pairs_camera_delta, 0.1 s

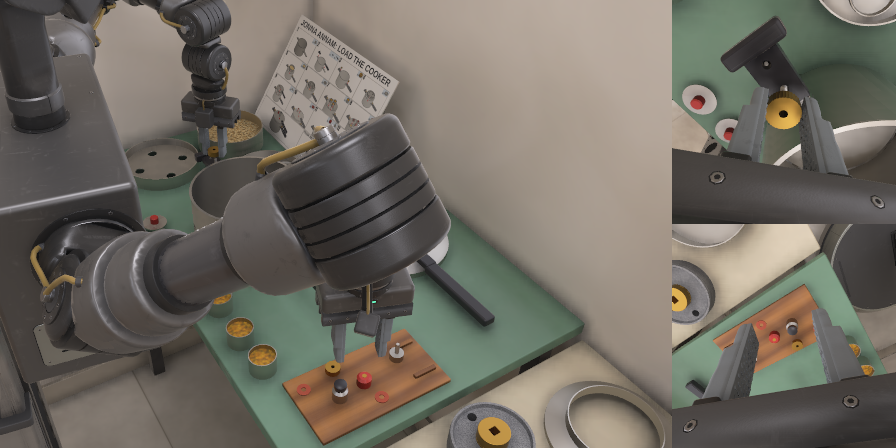R 31 159 920, -3 78 62, -98 10 -18, 44. L -259 -159 1524, -3 78 62, 97 18 -17, 26. Base. Camera 988, 3 -78 -62

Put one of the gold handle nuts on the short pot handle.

R: position x=+0 y=+0 z=+0 | L: position x=+0 y=+5 z=+8 rotation rx=+0.1 ry=+0.0 rz=-0.1 grip=-6 | base forward=+0 left=+0 turn_left=+0.0
